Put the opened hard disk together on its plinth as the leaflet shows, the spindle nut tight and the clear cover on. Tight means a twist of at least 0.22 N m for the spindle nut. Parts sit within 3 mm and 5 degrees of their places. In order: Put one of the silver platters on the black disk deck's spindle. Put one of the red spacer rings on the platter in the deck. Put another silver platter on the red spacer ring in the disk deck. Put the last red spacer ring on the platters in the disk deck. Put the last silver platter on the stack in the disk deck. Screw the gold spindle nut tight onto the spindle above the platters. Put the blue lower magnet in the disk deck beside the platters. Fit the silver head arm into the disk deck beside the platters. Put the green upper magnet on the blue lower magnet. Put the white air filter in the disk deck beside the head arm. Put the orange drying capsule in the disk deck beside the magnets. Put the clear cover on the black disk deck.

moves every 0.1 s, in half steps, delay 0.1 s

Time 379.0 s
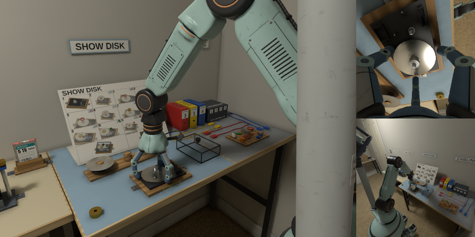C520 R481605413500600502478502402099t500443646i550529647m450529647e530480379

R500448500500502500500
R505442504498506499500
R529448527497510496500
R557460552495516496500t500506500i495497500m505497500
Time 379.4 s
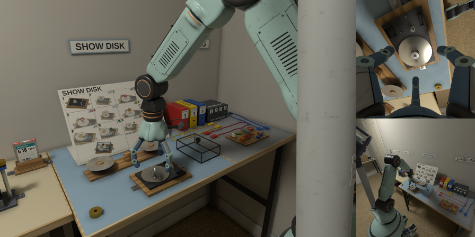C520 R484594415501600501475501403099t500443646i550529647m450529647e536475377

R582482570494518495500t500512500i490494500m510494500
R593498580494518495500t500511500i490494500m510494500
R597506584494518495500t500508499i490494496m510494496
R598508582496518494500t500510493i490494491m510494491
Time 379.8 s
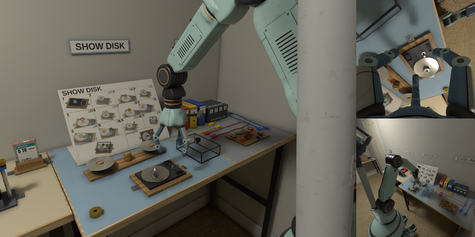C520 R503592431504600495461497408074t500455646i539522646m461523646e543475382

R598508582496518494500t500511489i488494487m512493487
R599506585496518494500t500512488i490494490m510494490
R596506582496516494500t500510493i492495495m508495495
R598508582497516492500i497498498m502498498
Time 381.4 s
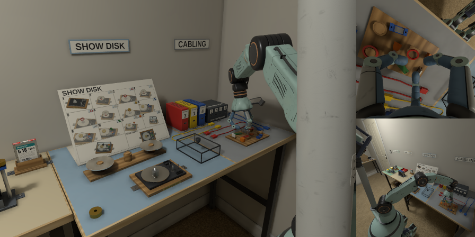C520 R579603495515597479421499438036t500474633i522513632m478513632e568512426

R499518502
hold
hold
R500500500
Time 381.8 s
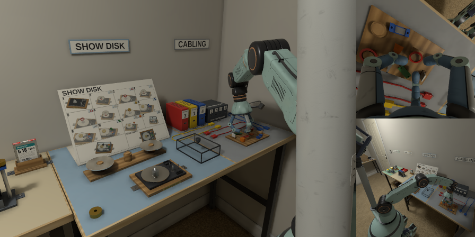C520 R579606495517596479421500439036t500474633i522513632m478513632e568516428

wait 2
R505506494500502500500
R509514486
R508516488
R505516494
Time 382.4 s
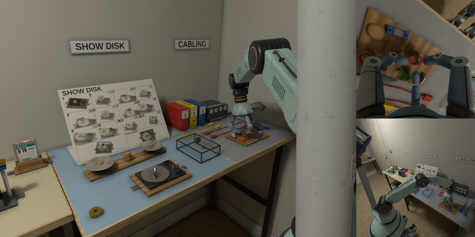C520 R580608494516596478420500440036t500474633i522513632m478513632e569515427

R504516497
R504516497
hold
hold
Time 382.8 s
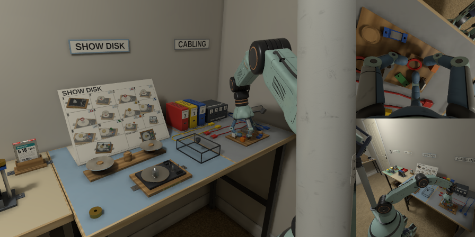C520 R581611493516596478420500440036t500474633i522513632m478513632e569515428

hold
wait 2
Rt500505500i496497500m504498500
hold
Rt500504500m504497500
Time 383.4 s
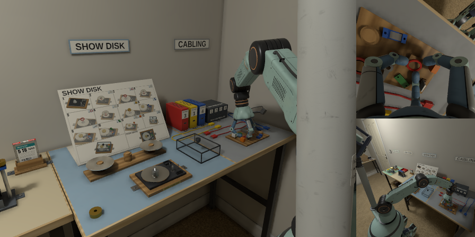C520 R581611493516596478420500440031t500476633i520512632m480512632e569515428

Rt500498500i496498500m500499500
Ri496498501
hold
Rt500501499i499500499m501499499
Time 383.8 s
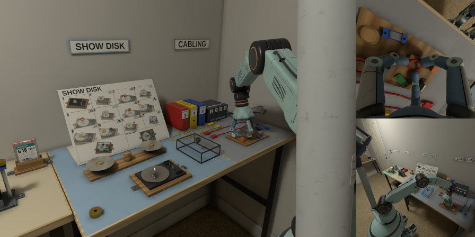C520 R581611493516596478420500440028t500476633i516510633m480511633e569515428

R500502500t500504499i497498498m504498498
Rt500504499m505498498
Rt500502500i499499499m503498499
Rt500502499m503498498
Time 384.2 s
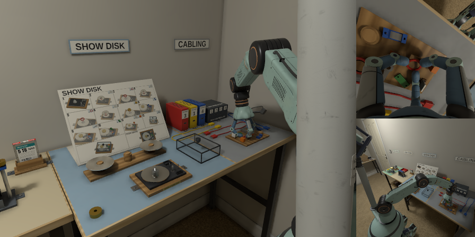C520 R581611493517596479420500440027t500476633i516509632m480511633e569515428

Ri498499499m504497498
Rt500503499
R499494502
R496482503
R496462505501498503500t500502499i499499499m503498498
R495442502502492505500
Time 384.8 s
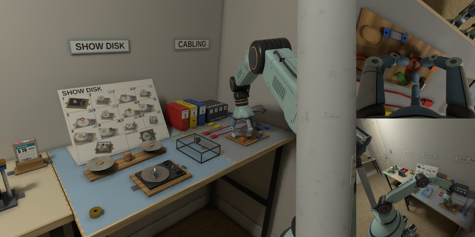C520 R581609493516596479420500440027t500477633i516509632m481511633e569514427

R477440482503486508500
R445450454502480510500
R421468433501476512500
R407482425503476512500
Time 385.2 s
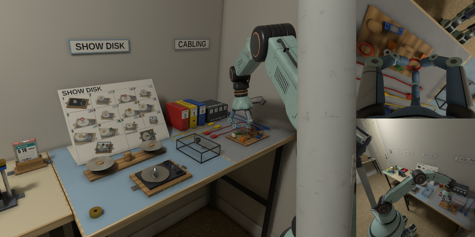C520 R575598489513597482426497432027t500476633i516509632m481511633e567503421

R406492424503476512500t500503498i498499499
R406494424501478512500
R407492422502478510500m504497498
R405492421504476511500
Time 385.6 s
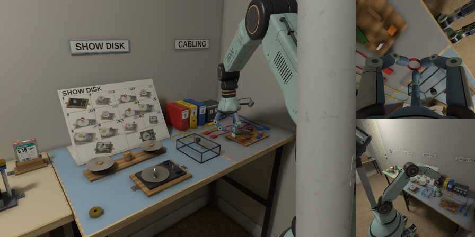C520 R554596472508599486441493420027t500477633i516509632m481511633e558489408

R407492422504478511500
R407494422504478511500
R407494422504476511500
R407492422504476511500
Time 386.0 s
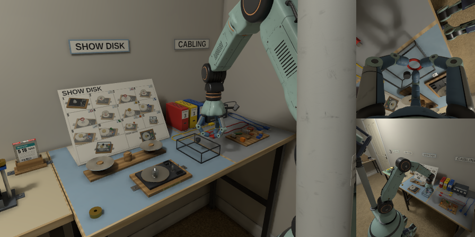C520 R533594455502600491456493410027t500477633i516509632m481511633e552479396

R407492422504478511500
R407494422504478511500
R405494421506478510500
R404492423506476510500
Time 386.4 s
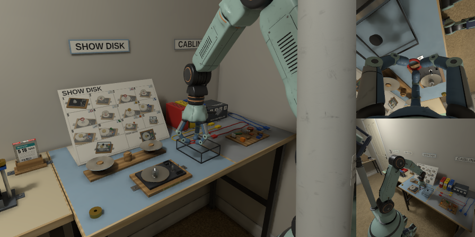C520 R513593438497600494473494404027t500477633i516509632m481511633e548474385

R407494425506476510500
R411496426505478509500
R424506437505482509500
R441520452504484506500
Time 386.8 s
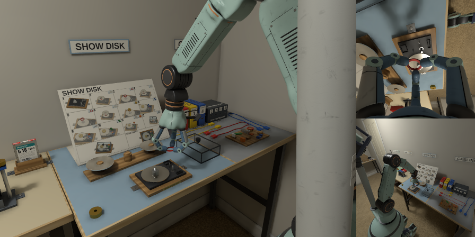C520 R490592419491600499492499400027t500477633i516509632m481511633e542472376

R460536468503490504500
R477550482501496503500
R490550493i499499500m503497498
R496538498
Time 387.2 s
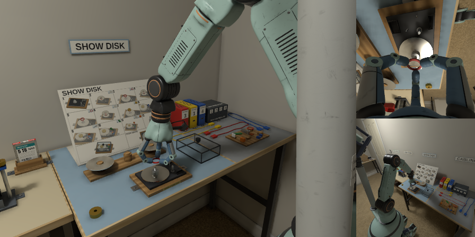C520 R482600413489599501499500400027t500477633i516509632m481511633e536476378

R500524500
Rt500502499i498499499
hold
hold
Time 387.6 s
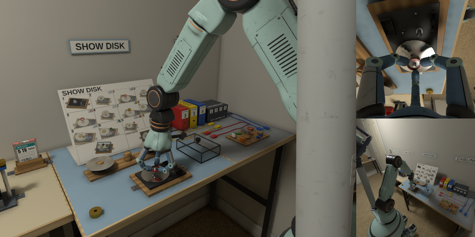C520 R482605413488599500499500400027t500477632i516510633m481511633e534477379

hold
hold
R498500499499498497500
R498500499499498493500
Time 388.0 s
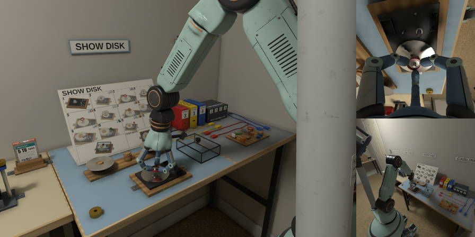C520 R482605413488599500499500400027t500477632i516510633m481511633e534477379

R498502499500500487500
R496500500501500485500
R496500500501500489500
R498500499499500493500m504499498
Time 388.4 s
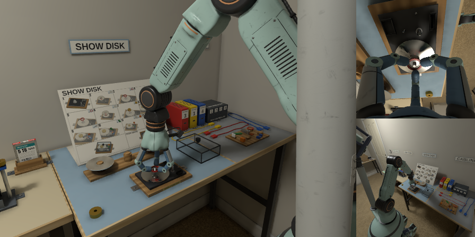C520 R481605413498600500499500400027t500477632i516510633m481511633e532479380

R500500500500500496500
hold
hold
hold
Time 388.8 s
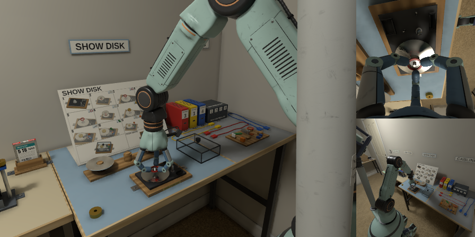C520 R481605413500600500499500400027t500477632i517510633m481511633e531480380

hold
R500502500
R500506500
R500510500
R500512500
R500512500
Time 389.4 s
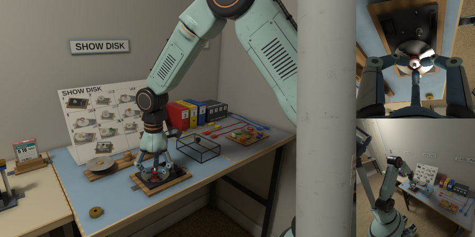C520 R481606413500600500499500400026t500477632i517510633m482511632e530480380

R500512500
R500500500i497499499m500499500
R498498499
Rt500502500i496498499m501499500
